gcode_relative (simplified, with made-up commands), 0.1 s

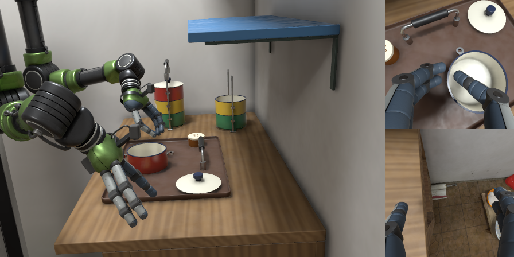R 390 -537 120, 53 -30 -79, -22 -95 21, 126, tips 0 -75 146, 12 74 147, -12 74 147. L 446 -61 99, 46 -37 -81, -63 -78 0, 14, tips 0 15 145, 12 -14 146, -12 -19 147. Base. Camera 393 -1177 467, 14 94 -31, 98 -17 -5

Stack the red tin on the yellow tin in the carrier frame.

T2 G91 G1 X0.0 Y0.3 Z-0.8 A0.0 B0.0 C0.0 S0.0
T2 M100 (thumb) 0.0 20.9 10.6
T2 M100 (index) 0.0 -16.0 5.6
T2 M100 (middle) 0.0 -9.4 5.7
